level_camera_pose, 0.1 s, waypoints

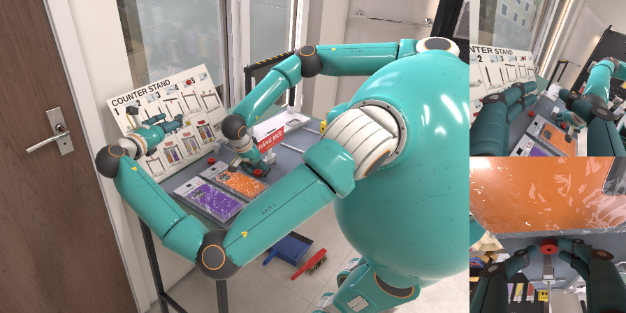R 54 682 934, 30 89 34, -75 0 66, 33, tips 0 -26 145, 12 25 146, -12 25 147. L -183 435 837, 37 7 93, 89 -32 -33, 33, tips 0 26 146, 12 -25 146, -12 -25 146. Base. Camera 713, -2 55 83, 100 3 0
R513671484530589534425500566033t500500500i500500500m500500500 L454609459537507593589468467033t500500500i500500500m500500500 B500500500

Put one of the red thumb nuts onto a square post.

R514671483530589533426501567021t500504499i500498500m500497499 L454609459537507593589468467034 B501500500
